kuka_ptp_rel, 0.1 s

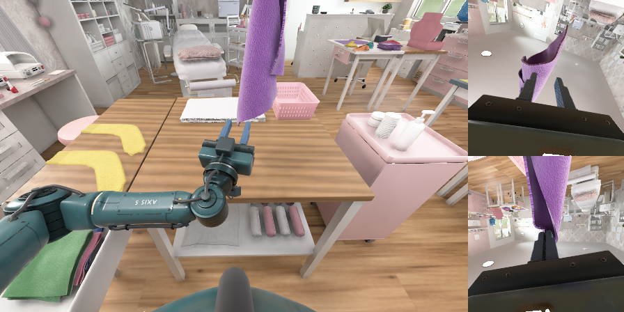R joints 125 10 -77 66 50 -91 48, 607 -78 1383, 92 -21 -34, 15 97 -18, 3. L joints 61 25 -86 119 -40 -76 90, 509 -9 1041, 94 -25 23, 26 96 -2, 36. Torso joints 342. Base. Head 0 40. Camera 114 0 1280, 77 0 -64, 0 -100 0

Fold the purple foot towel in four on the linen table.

R: GRIP(0.4)
